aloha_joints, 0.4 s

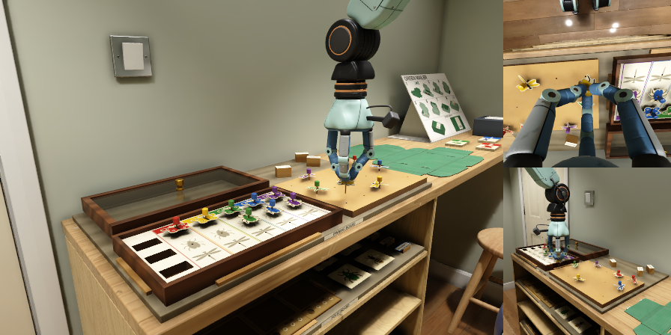R joints 2 5 126 1 40 -58, 348 -13 91, -1 0 -100, 57 82 0, 5, tips 0 -9 146, 10 6 146, -9 5 146. Torso joints 247. Base. Camera -35 561 291, 74 -62 -27, -65 -76 -3
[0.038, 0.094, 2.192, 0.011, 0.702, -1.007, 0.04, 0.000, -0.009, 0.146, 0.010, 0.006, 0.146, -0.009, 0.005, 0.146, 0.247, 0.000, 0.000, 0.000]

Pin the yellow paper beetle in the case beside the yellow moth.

[-0.143, 0.093, 2.115, -0.033, 0.780, -0.626, 0.00, 0.000, 0.005, 0.138, -0.008, -0.004, 0.134, 0.009, -0.005, 0.134, 0.247, 0.000, 0.000, 0.000]
